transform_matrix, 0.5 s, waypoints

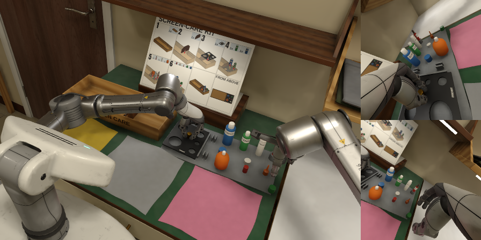R 519 -371 182, 0 0 -100, 99 -17 0, 45, tips 14 20 134, 26 81 135, 6 81 135, -11 43 71. L 665 -57 35, 1 9 -100, -49 87 7, 8, tips 16 -37 135, 26 -59 136, 7 -64 136, -11 -43 71. Base. Camera -114 -281 800, 72 24 -65, 39 -92 9
right matrix: 0.171 0.985 0.002 0.519 0.985 -0.171 0.003 -0.371 0.003 0.002 -1.000 0.182; gripper: 0.045; thumb: 0.014 0.020 0.134; index: 0.026 0.081 0.135; middle: 0.006 0.081 0.135; ring: -0.011 0.043 0.071
left matrix: -0.870 -0.494 0.005 0.665 -0.491 0.867 0.086 -0.057 -0.047 0.072 -0.996 0.035; gripper: 0.008; thumb: 0.016 -0.037 0.135; index: 0.026 -0.059 0.136; middle: 0.007 -0.064 0.136; ring: -0.011 -0.043 0.071
base: 0.000 0.000 0.000

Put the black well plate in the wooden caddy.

right matrix: 0.164 0.986 -0.005 0.519 0.986 -0.164 0.001 -0.371 0.001 -0.005 -1.000 0.182; index: 0.026 0.082 0.135; middle: 0.006 0.082 0.135
left matrix: -0.865 -0.501 0.007 0.665 -0.500 0.863 0.075 -0.057 -0.043 0.061 -0.997 0.036; gripper: 0.000; thumb: 0.018 -0.053 0.130; index: 0.024 -0.051 0.133; middle: 0.007 -0.056 0.132; ring: -0.011 -0.043 0.068
